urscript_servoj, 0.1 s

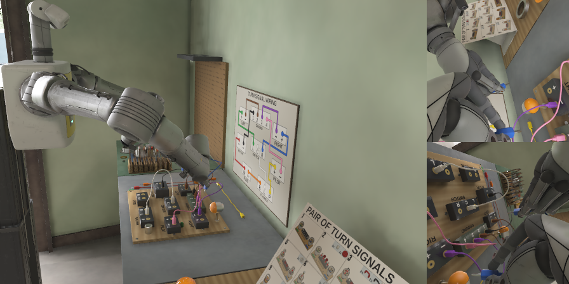R joints 68 71 -100 104 -31 16 51, 590 -186 194, 54 17 -83, -29 96 0, 0, tips 17 39 133, 22 60 136, 7 48 68, -11 46 60. L joints 68 26 -93 124 7 -85 41, 527 -79 229, 62 26 -74, -40 92 0, 1, tips 16 -38 134, 17 -60 135, 7 -49 68, -11 -46 60. Torso joints 885. Base. Camera 280 -1317 680, 28 92 -27, 96 -28 3
servoj([1.1881, 1.2349, -1.7428, 1.8143, -0.5443, 0.2875, 0.8908]) # right
rq_move(255) # right
set_thumb([0.017, 0.039, 0.133]) # right
set_index([0.022, 0.060, 0.136]) # right
set_middle([0.007, 0.048, 0.068]) # right
set_ring([-0.011, 0.046, 0.060]) # right
servoj([1.1918, 0.4479, -1.6282, 2.1679, 0.1181, -1.4819, 0.7168]) # left
rq_move(254) # left
set_thumb([0.016, -0.038, 0.134]) # left
set_index([0.017, -0.060, 0.135]) # left
set_middle([0.007, -0.049, 0.068]) # left
set_ring([-0.011, -0.046, 0.060]) # left
set_torso([0.885])
set_base([0.000, 0.000, 0.0000])

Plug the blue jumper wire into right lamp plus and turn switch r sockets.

servoj([1.0025, 1.1928, -1.6066, 1.8039, -0.5544, 0.2001, 0.7370]) # right
rq_move(254) # right
set_thumb([0.020, 0.057, 0.127]) # right
set_index([0.021, 0.042, 0.127]) # right
set_ring([-0.011, 0.045, 0.061]) # right
servoj([1.1604, 0.4719, -1.6501, 2.1969, 0.0865, -1.5109, 0.7320]) # left
rq_move(255) # left
set_thumb([0.018, -0.058, 0.126]) # left
set_index([0.021, -0.042, 0.127]) # left
set_middle([0.007, -0.048, 0.068]) # left
